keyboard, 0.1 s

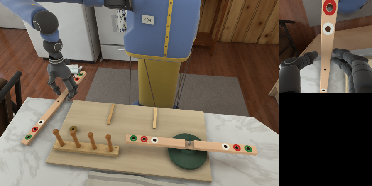R -378 745 713, -5 99 -14, 94 0 -34, 45, tips 0 -35 177, 15 33 178, -15 33 178. Base. Camera 764, 0 72 69, 100 0 0

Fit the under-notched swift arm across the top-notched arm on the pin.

> x18 thumb 0 9 -2 index 0 -7 -1 middle 0 -7 -1
